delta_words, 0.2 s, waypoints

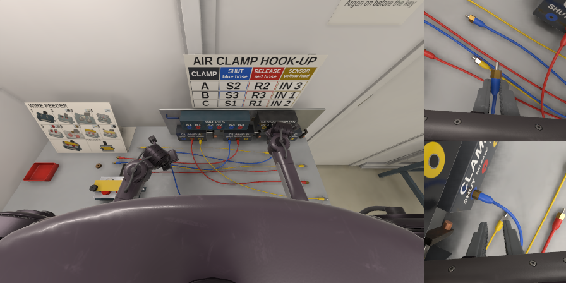R 335 683 370, 24 95 19, 48 5 -88, 22. L -213 657 261, -8 96 28, 92 -4 39, 13. Base. Head 0 60. Camera 777, 0 87 50, 100 0 0

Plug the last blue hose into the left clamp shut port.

R left 2 down 5 near 1 cw 9 L right 19 down 18 away 39 cw 10 tipleft 1 close 12 B500500500 E499499
